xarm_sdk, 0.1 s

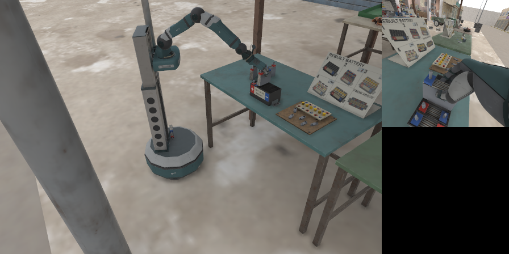R 739 -276 1034, 43 27 -86, 52 -85 -1, 22, tips 15 27 124, 22 63 125, 4 64 126. Base. Camera 293 -1965 1919, -4 79 -61, 100 -1 -9
arm.set_servo_cartesian([739.1, -275.5, 1034.4, -179.7, -30.2, 31.1])
arm.set_gripper_position(193)
arm.move_thumb(15.2, 26.8, 124.3)
arm.move_index(21.6, 63.4, 125.4)
arm.move_middle(3.8, 63.8, 126.0)
base.move(0.0, 0.0, 0.0)

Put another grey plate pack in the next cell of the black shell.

arm.set_servo_cartesian([737.8, -275.7, 1031.6, -180.0, -30.4, 31.3])
arm.set_gripper_position(61)
arm.move_thumb(19.6, 55.8, 113.3)
arm.move_index(20.0, 46.0, 119.2)
arm.move_middle(4.4, 51.4, 120.9)
